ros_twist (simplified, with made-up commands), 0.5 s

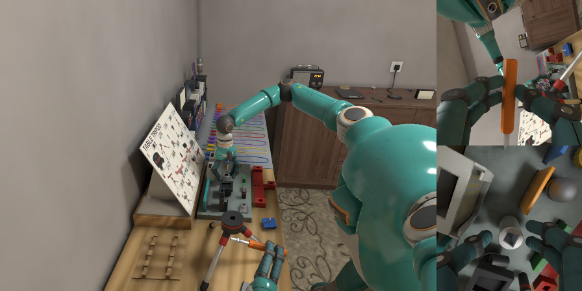R 490 -358 65, -4 -2 -100, -87 -50 5, 42, tips 0 -30 145, 12 29 147, -12 29 146. L 362 161 209, -25 -96 10, 28 -17 -94, 10, tips 0 14 144, 12 -14 146, -12 -14 146. Base. Camera 453 655 747, 6 -88 -47, -100 -8 1

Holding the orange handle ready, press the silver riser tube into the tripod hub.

right_twist: {linear: {x: 0.000, y: 0.000, z: 0.000}, angular: {x: 0.00, y: 0.00, z: 0.00}}
right_gripper: {position: 0.025}
right_thumb: {thumb_x: 0.000, thumb_y: 0.012, thumb_z: 0.000}
right_index: {index_x: 0.000, index_y: -0.015, index_z: 0.000}
right_middle: {middle_x: 0.000, middle_y: -0.014, middle_z: 0.000}
left_twist: {linear: {x: 0.000, y: 0.000, z: 0.000}, angular: {x: 0.00, y: 0.00, z: 0.00}}
left_gripper: {position: 0.000}
left_thumb: {thumb_x: 0.000, thumb_y: 0.002, thumb_z: 0.002}
left_index: {index_x: 0.000, index_y: 0.000, index_z: -0.002}
left_middle: {middle_x: 0.000, middle_y: 0.000, middle_z: 0.000}
cmd_vel: {linear: {x: 0.000, y: 0.000}, angular: {z: 0.000}}
